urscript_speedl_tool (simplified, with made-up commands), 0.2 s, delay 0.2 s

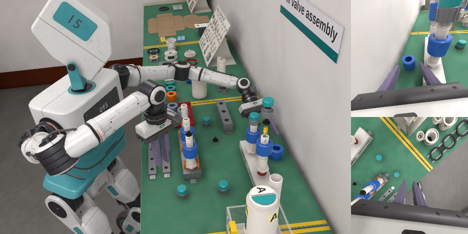R -104 730 804, 0 100 0, -75 0 -66, 21. L 323 920 1127, 29 54 -79, -94 0 -35, 68. Base. Camera 994, -5 57 82, 100 8 0

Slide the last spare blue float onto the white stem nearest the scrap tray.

right: speedl(in_tool([0.000, 0.000, 0.000, 0.00, 0.00, 0.00]), a=5)
right: rq_move(214)
left: speedl(in_tool([-0.006, -0.008, 0.075, 0.00, 0.00, 0.00]), a=5)
left: rq_move(120)
set_base([0.000, 0.000, 0.00])
